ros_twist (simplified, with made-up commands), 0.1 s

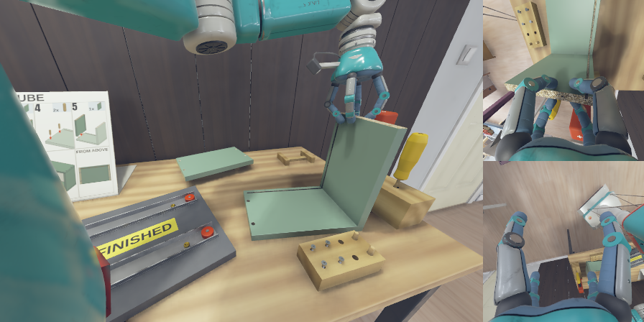R 306 -456 529, 0 0 -100, 0 100 0, 126, tips 0 -73 123, 72 0 123, 0 72 123, -72 0 123. L 559 154 220, -13 -24 -96, -10 97 -23, 32, tips 0 21 122, 21 0 122, 0 -25 122, -23 0 122. Base. Head 46 26. Camera 141 66 288, 63 65 -43, 72 -70 0

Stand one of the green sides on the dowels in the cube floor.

right_twist: {linear: {x: 0.000, y: 0.000, z: 0.000}, angular: {x: 0.00, y: 0.00, z: 0.00}}
right_gripper: {position: 0.126}
right_thumb: {thumb_x: 0.000, thumb_y: 0.000, thumb_z: 0.000}
right_index: {index_x: 0.000, index_y: 0.000, index_z: 0.000}
right_middle: {middle_x: 0.000, middle_y: 0.000, middle_z: 0.000}
right_ring: {ring_x: 0.000, ring_y: 0.000, ring_z: 0.000}
left_twist: {linear: {x: 0.014, y: 0.025, z: 0.105}, angular: {x: 0.00, y: 0.00, z: 0.00}}
left_gripper: {position: 0.043}
left_thumb: {thumb_x: 0.000, thumb_y: 0.000, thumb_z: 0.000}
left_index: {index_x: 0.000, index_y: 0.000, index_z: 0.000}
left_middle: {middle_x: 0.000, middle_y: 0.013, middle_z: 0.010}
left_ring: {ring_x: 0.015, ring_y: 0.000, ring_z: 0.002}
cmd_vel: {linear: {x: 0.000, y: 0.000}, angular: {z: 0.00}}
head: {pan: 0.00, tilt: 0.00}
